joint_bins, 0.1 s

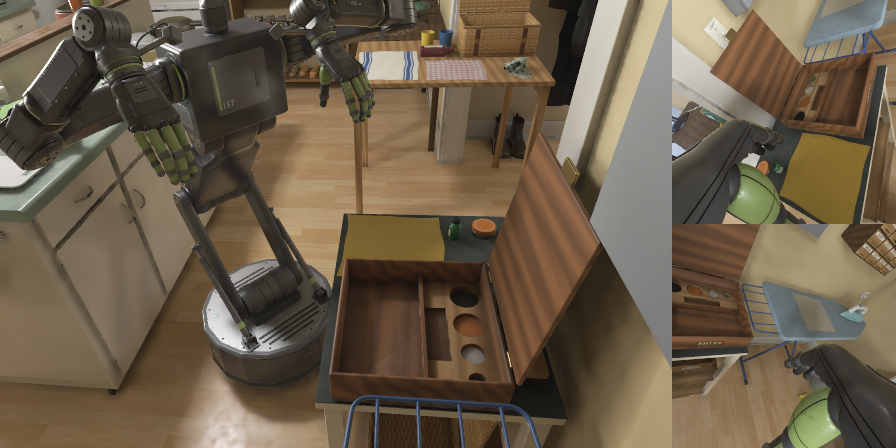R joints 91 66 -48 107 -101 102 -145, 452 -339 394, 0 0 -100, 100 0 0, 96, tips 15 -12 123, 21 106 124, 4 106 125, -13 107 122, -28 104 102. L joints 108 30 -76 118 77 -101 84, 422 60 348, 0 0 -100, -100 0 0, 96, tips 15 12 123, 21 -106 124, 4 -106 125, -13 -107 122, -28 -104 102. Torso joints 424. Base. Camera 1158 -563 761, -62 50 -60, 65 76 -5

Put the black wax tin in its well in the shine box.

128 128 128 128 128 128 128 255 128 128 128 128 128 128 128 128 128 128 128 128 128 128 128 128 128 128 128 128 128 128 255 128 128 128 128 128 128 128 128 128 128 128 128 128 128 128 128 142 110 132
